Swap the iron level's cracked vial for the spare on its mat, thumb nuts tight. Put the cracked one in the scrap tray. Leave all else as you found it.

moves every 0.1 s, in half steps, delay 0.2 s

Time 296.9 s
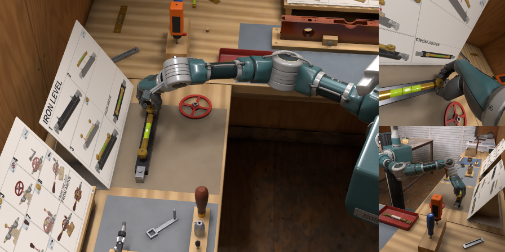C547 R463844583501600500421500561025t516526624i524566625m506565625r490539561l478540555e562809587

R500498494499398502500m500496500e511500512
R500500494499402502500i500501500m500496500
R501498496499422502500t500503500i499499500m500500499
R501500493499456502500t501509498i499496499m500498499r500500498l500501498
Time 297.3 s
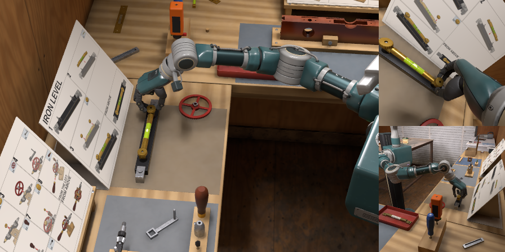C547 R463844583501600500400501493025t515526624i524567626m506564625r490540566l479539560e568811595

R504498493499504502500t501514496i499492498m500495498r500500497l501500497
R504498495500550500500t501514496m500494498r500500497l501500497
R504498495500582500500t502514496i499493498m500493498r500500497l501500497e514510514
R502496494502598501500i499492498r500500497
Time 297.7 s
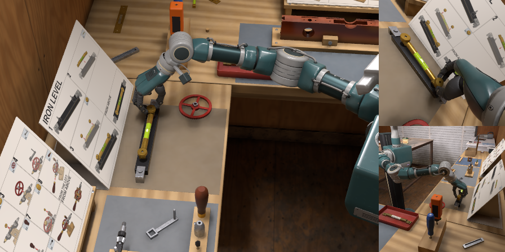C547 R463844583500600500404500473020t514530623i523566625m506564625r490540564l479539558e566811593

R500496494500604503500t504512497r500500497l500500498
R500496494499612502500r500500497l500500498
R500498494499620502500
R500496494502592501500t503514496i499494498r500501497l500501498
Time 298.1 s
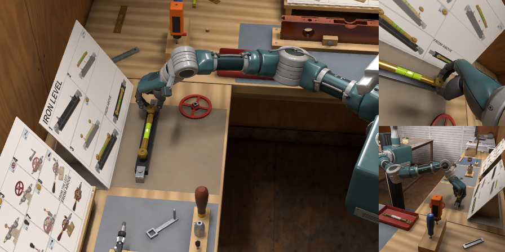C547 R464844583500600500408500538020t514529624i524565625m506563625r490540560l479539555e567811594

R500496494503548500500
hold
R500496497502502501500t504514496r499501499l500501499
hold
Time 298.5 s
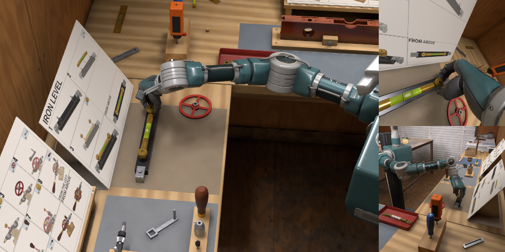C547 R464844583501600500438501579020t514529624i524565625m506563625r490541557l479540552e560808584

hold
R498496496500508500500t503509498i499496499m500496498
Rt500502500i500499500m500499500
R498498496499464502500t500499500i500501500m500501500e518502528
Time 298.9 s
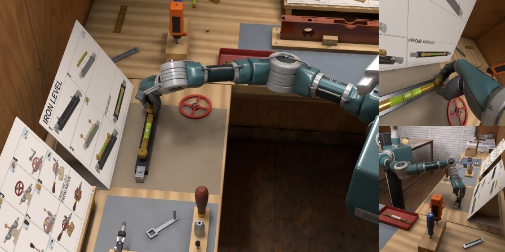C547 R464844583501600500438500579020t514529624i524565625m506563625r490542557l478541552e560808584

R500498497500412503500t500499500i500502500m500501500
R503498500502388501500t501498500i500502500m500501500
R501498498500390500500t501500500r500499502l500499502e535512543
R500498494499394502500i500496500r500499510l501498508e521500525
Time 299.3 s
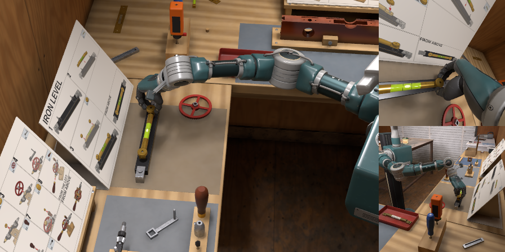C547 R464844583501600500415500553024t514527624i524567625m506564625r490542557l478541552e563809589

R498496496499400502500
R500496497499408502500i500501500r500500506
R501498496499438502500t501506499i499499499m500497499r500500501l500500501
Rt501512497i499496499m500494498r500500497l500500498
